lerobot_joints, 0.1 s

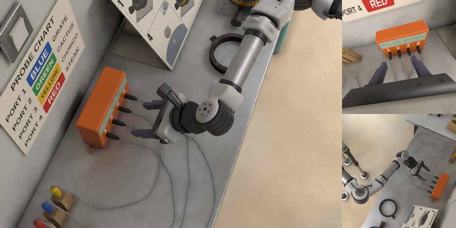R joints 10 91 -101 105 -147 77 94, 781 365 106, 78 18 -59, 23 -97 1, 67. Torso joints 588. Camera 383 748 1196, 28 -35 -89, -83 -55 -5
{"j1.pos": 10.2, "j2.pos": 90.8, "j3.pos": -101.0, "j4.pos": 104.8, "j5.pos": -146.8, "j6.pos": 77.1, "j7.pos": 93.6, "grip.pos": 61, "t1.pos": 588.4}

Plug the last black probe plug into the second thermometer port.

{"j1.pos": 11.2, "j2.pos": 93.4, "j3.pos": -99.2, "j4.pos": 111.1, "j5.pos": -144.3, "j6.pos": 81.9, "j7.pos": 95.7, "grip.pos": 64, "t1.pos": 589.0}
